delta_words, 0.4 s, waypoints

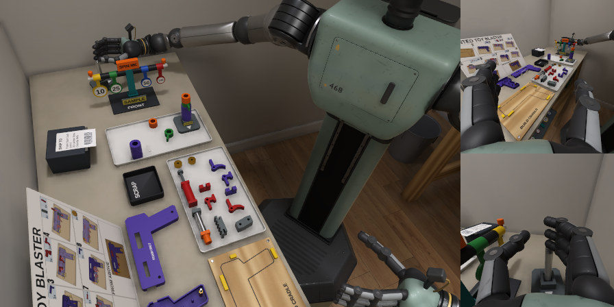R -409 746 1080, -81 -9 -58, -57 -6 82, 24, tips 0 -22 145, 23 20 147, 0 20 146, -23 20 147. L 296 650 288, -86 7 50, 51 10 85, 126, tips 0 76 145, 23 -74 147, 0 -74 147, -23 -74 147. Base. Camera 893, 5 75 65, 100 -7 0

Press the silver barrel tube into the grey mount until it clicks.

R right 1 up 5 away 1 tipnear 1 tipright 1 open 1t500500500i500500499m500499500r500500500 L down 1 B500500500
